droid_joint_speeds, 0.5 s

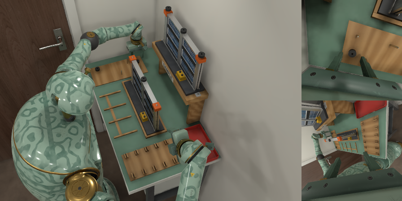R joints 108 59 -73 113 -76 86 -150, 433 -140 326, -3 70 -71, 4 -71 -70, 69. L joints 97 64 -103 51 -108 91 -126, 514 609 47, 0 1 -100, -100 -8 0, 53. Torso joints 264. Base. Camera 176 -625 1259, 20 58 -79, 95 -32 1

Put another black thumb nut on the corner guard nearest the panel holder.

[0.00, 0.00, 0.00, 0.00, 0.00, 0.00, 0.00, 0.37, -0.16, -0.05, 0.04, -0.09, 0.09, -0.15, 0.02, 0.52, 0.000, 0.000, 0.000, 0.000]
